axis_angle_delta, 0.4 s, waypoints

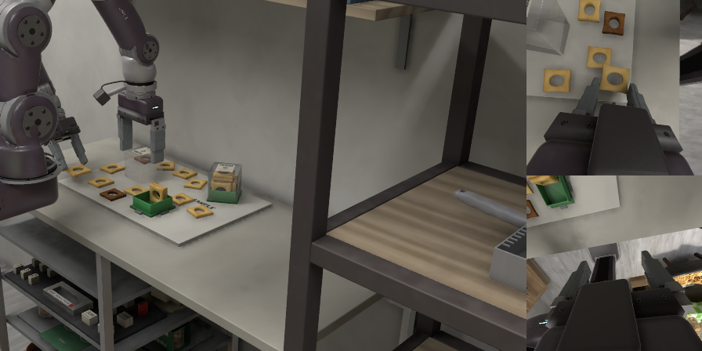R 333 -188 249, 0 0 -100, 0 -100 0, 94. L 449 253 59, -2 -63 -77, -100 7 -4, 51. Base. Camera -571 -1322 796, 70 61 -38, 67 -74 5

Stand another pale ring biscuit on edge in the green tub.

right position: 0.0 -0.2 0.0; rotation: 0.89 -0.45 0.05 0.2
left position: -0.7 -9.3 3.1; rotation: 0.65 -0.52 -0.55 34.3; gripper: 4.9
base: 0.0 0.0 0.0
